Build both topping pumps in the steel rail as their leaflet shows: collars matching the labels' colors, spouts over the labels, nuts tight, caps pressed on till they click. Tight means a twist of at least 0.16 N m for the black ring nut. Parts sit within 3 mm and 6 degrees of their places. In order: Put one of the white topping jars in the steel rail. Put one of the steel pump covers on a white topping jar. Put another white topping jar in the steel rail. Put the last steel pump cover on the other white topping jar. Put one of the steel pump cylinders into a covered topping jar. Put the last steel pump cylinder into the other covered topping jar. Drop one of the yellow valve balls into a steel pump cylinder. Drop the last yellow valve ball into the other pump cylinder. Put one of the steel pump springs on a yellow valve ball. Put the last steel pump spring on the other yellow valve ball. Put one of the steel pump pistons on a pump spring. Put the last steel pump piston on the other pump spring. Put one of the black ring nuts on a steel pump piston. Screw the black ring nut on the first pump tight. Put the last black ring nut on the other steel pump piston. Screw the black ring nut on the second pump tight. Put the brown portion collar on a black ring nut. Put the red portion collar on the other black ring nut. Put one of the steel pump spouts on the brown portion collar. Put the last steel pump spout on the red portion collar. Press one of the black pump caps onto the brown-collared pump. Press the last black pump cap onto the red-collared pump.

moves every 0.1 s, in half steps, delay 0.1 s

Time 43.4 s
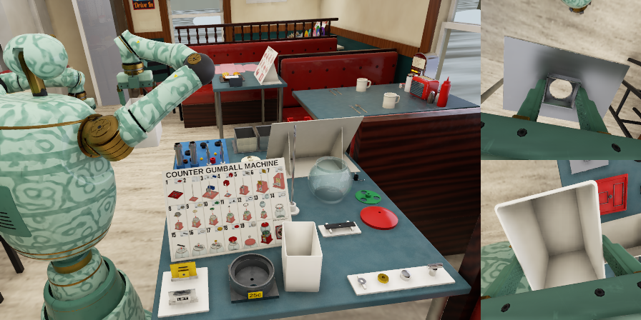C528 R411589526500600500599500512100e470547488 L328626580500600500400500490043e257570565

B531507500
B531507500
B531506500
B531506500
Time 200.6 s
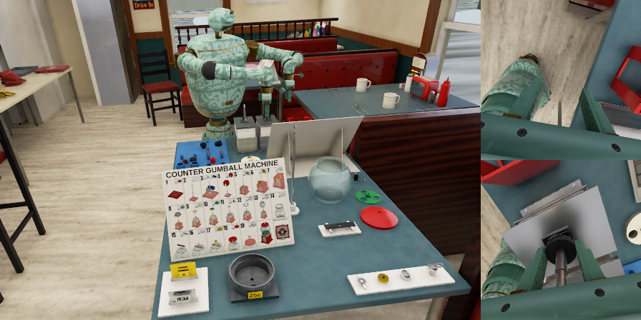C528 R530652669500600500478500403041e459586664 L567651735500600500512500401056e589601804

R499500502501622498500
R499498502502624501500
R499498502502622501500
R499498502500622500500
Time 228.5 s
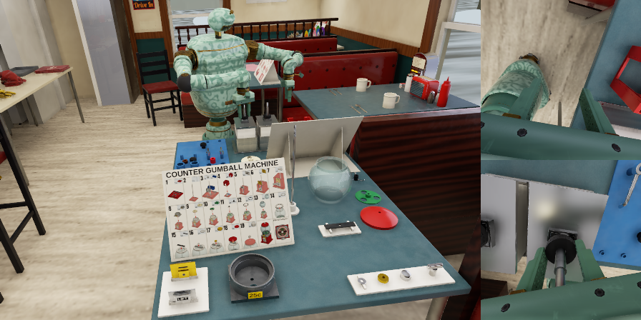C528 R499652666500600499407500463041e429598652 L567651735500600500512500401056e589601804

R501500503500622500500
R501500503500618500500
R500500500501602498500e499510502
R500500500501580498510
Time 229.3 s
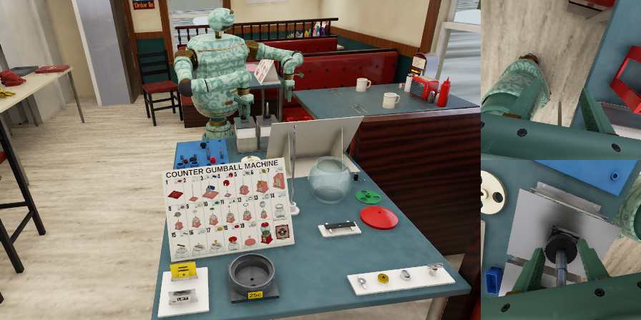C528 R499652666500600500436500577048e429604654 L567651735500600500512500401056e589600804

R499500502500466500500
R497500501500432500500
R500498500500402500500
R500498500500386500500
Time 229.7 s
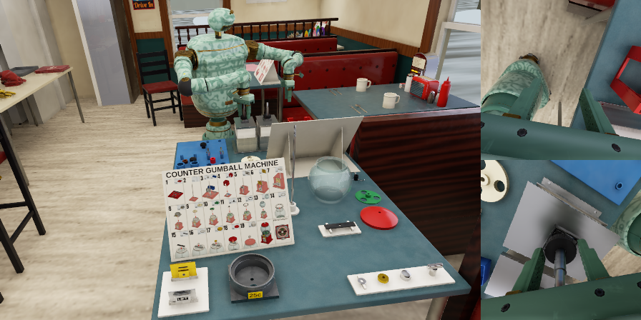C528 R499652666500600500420500560048e429602653 L567651735500600500512500401056e589601804

R500498500500380500500
R497500501498378499500
R497498501498378499500
R499498502500378500500
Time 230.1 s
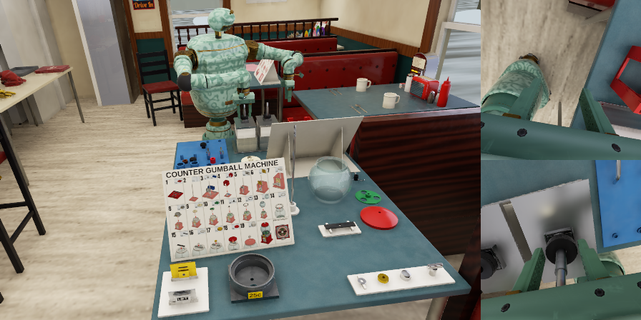C528 R499652666500600500402500479048e429595652 L567651735500600500512500401056e589600804

R500498500500378500500
R500500500500380500500
R498500499500378500500
R499498502500378500500
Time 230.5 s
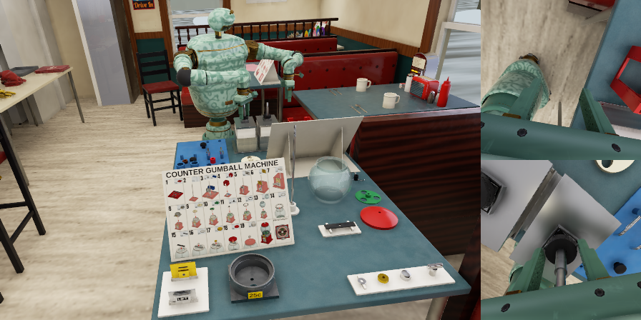C528 R499652666500600500454500411048e429589651 L567651735500600500512500401056e589601804

R499498502498378499500
R499498502498378499500
R500498500500378500500
R500498500500376500500
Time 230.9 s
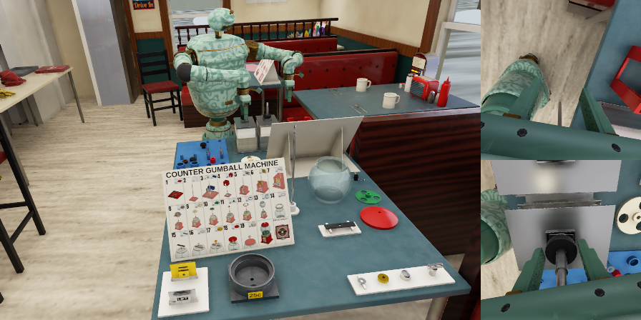C528 R499652666500600499539499408048e430583651 L567651735500600500512500401056e589601804

R500500500500378500500
R499500502500380500500
R497498501499378502500
R497498501500376500500
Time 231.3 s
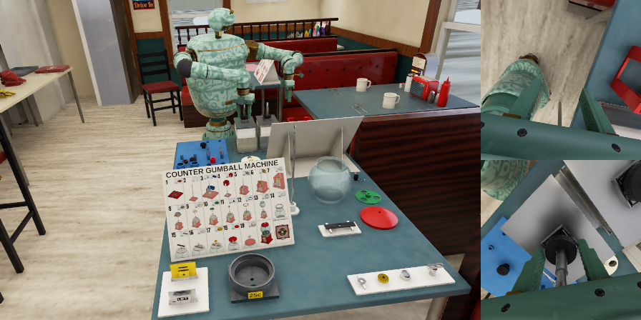C528 R499652666500600500596500472048e431579652 L567651735500600500512500401056e589601804

R500498500500378500500
R500500500500382500500
R500500500500400500500
R499500502500422500460
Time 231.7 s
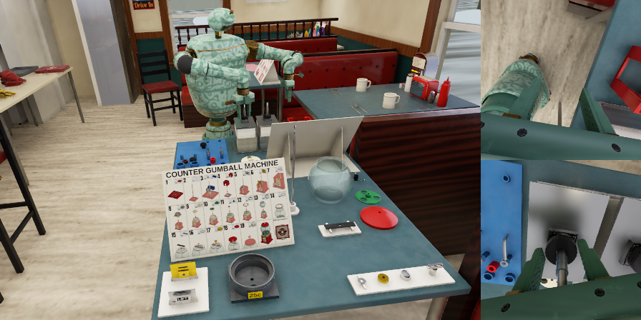C528 R499652666500600500582500557048e432574652 L567651735500600500512500401056e589600804

R499498502498454499460
R500498500500484500460
R500498500500498500500
hold
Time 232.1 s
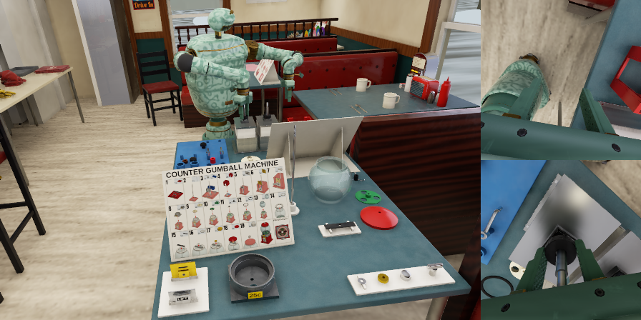C528 R499652666500600500556500583041e432573653 L567651735500600500512500401056e589601804

hold
R499498502500534500500
R499498502500572500500
R500498500500600500500
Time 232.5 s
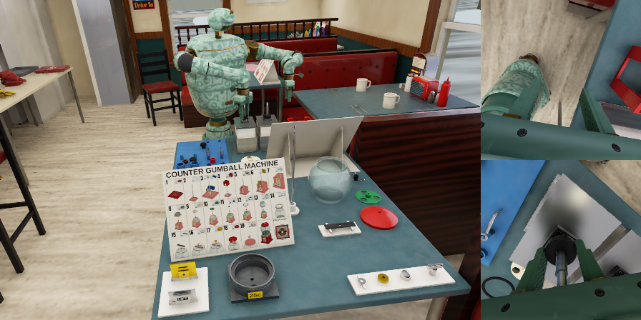C528 R499652666500600500557500582041e432573653 L567651735500600500512500401056e589600804

R500498500500614500500e493524496
R500498500500622500500
R499498502500624500500
R499498502501622498500
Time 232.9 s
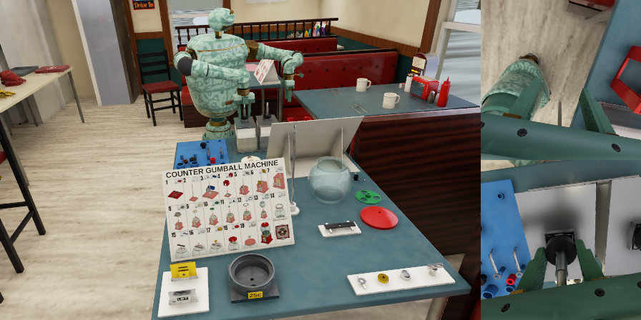C528 R499652666500600500599500511041e432577652 L567651735500600500512500401056e589600804

R499498502501624498500
R499498502500624500500
R499498502500624500500
R499498502500622500500
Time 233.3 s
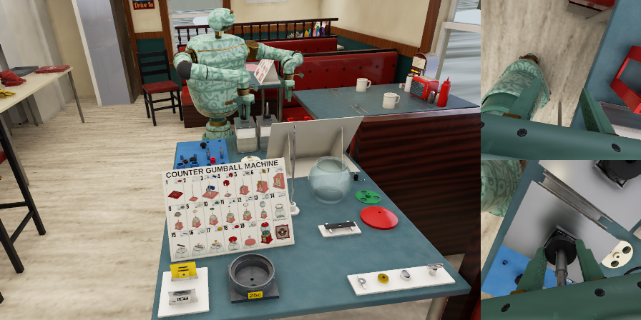C528 R499652666500600500579500438041e430582652 L567651735500600500512500401056e589600804

R500496500501622498500
R502496501501622498500
R501498503500622500500
R499498502500622500500
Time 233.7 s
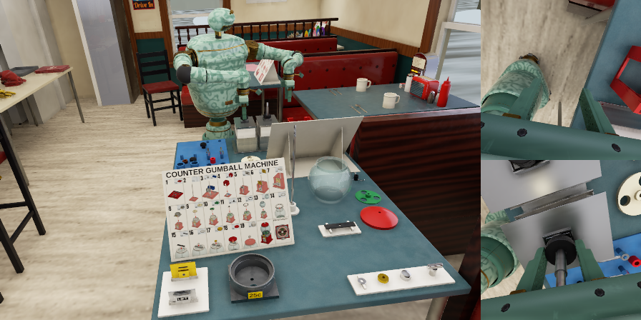C528 R499652666500600500491500400041e430587651 L567651735500600500512500401056e589600804

R499498502500624500500
R499498502501622498500
R499498502501622498500
R500496500503622499500e500536504
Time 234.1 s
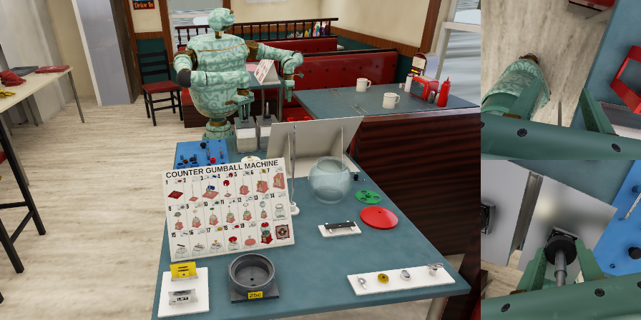C528 R499652666500600499417500444041e429592652 L567651735500600500512500401056e589600804

R502496501502624501500
R501498503500622500500
R501498503500618500500
R499498502501602498500
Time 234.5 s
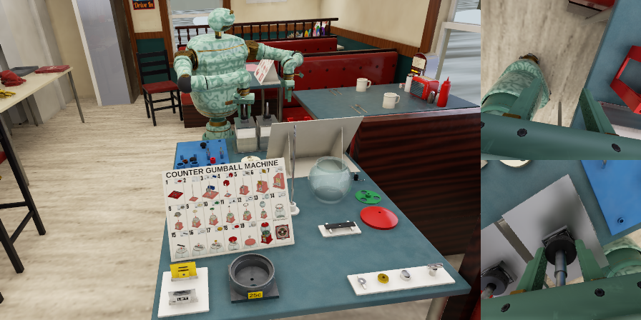C528 R499652666500600500404500529041e429599653 L567651735500600500512500401056e589601804

R500498500501580498510
R500498500500546500507
R501498503500518500500
hold
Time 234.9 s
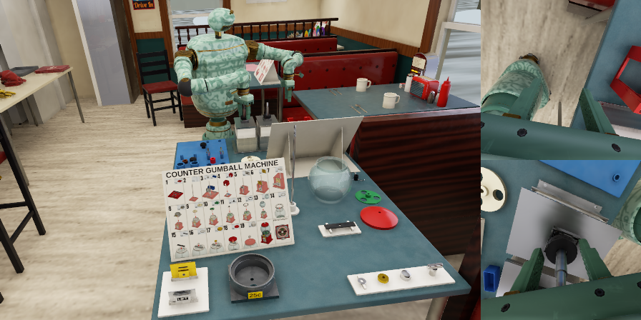C528 R499652666500600499436501576051e429603654 L567651735500600500512500401056e589601804

R499500502500494500500
R498498499500464500500
R498498499500430500500
R499500502500402500500
